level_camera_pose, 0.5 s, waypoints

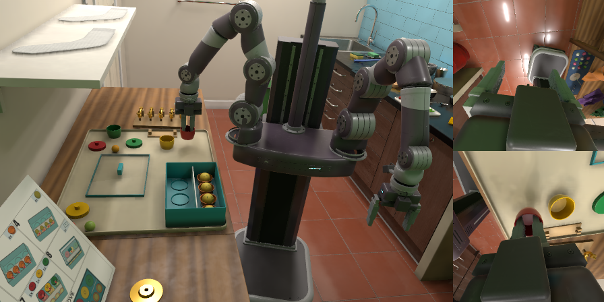R -101 601 1187, -1 100 1, -99 -1 -14, 19. L 526 655 780, 0 100 0, -99 0 13, 94. Base. Camera 681, 4 50 87, 100 -8 0
R475650547499600501401499486019 L632664445500600500401500513094 B500500500

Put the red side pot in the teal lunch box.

R470644516500600500401500486021
